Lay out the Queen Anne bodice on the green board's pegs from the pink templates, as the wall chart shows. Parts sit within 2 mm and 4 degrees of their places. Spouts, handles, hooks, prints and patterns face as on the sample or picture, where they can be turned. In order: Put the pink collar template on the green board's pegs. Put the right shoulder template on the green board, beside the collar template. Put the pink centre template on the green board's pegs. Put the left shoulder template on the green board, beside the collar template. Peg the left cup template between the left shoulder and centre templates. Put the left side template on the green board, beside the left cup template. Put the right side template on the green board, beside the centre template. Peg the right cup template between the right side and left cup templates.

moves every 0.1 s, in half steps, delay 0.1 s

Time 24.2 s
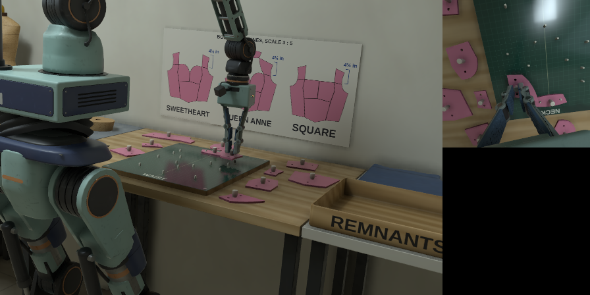C513 R512590629500600500407500537012e475447597

R502514501
R502512501
R500512500
R499510502
R499508502
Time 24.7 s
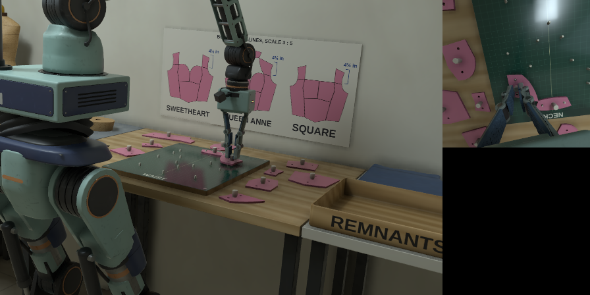C513 R513593629501600500407501537012e476449598

R500504500
R500502500
hold
hold
R500502500500500500518
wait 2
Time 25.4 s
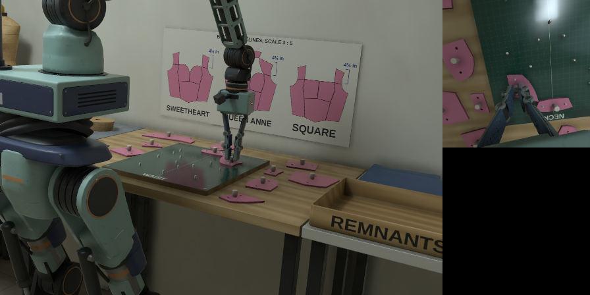C513 R512594629501600500407501537016e476450598

hold
hold
hold
R500494500
R500482500
R504472500
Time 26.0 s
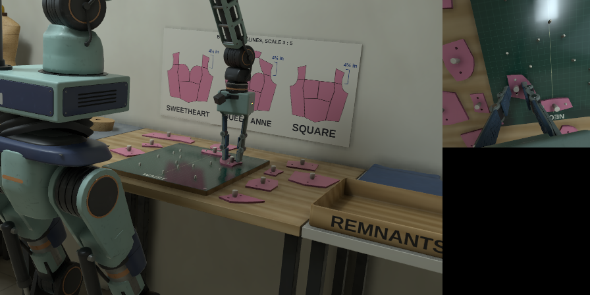C513 R513593629501600500407501537030e475448598

R511470496
R534476490500498500500
R563488479
R590498470499498502500
R609502463
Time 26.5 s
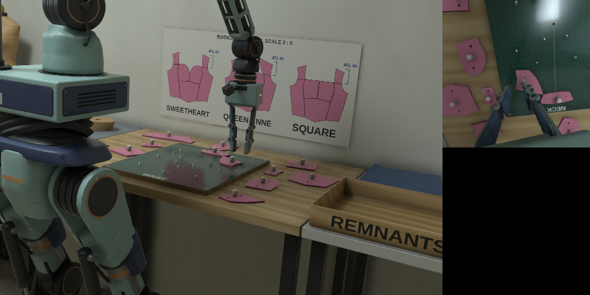C513 R523587626501600500407501536030e480449592

R618502461500498500500
R618500461501496498500
R618502461501496498500
R616504462
R600506468501498498500
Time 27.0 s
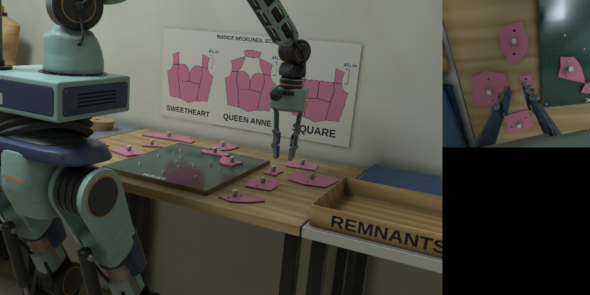C513 R551587617500600500406500534030e492461585

R573508477501498498500
R544510486
R520508496
R506502501
R502500501
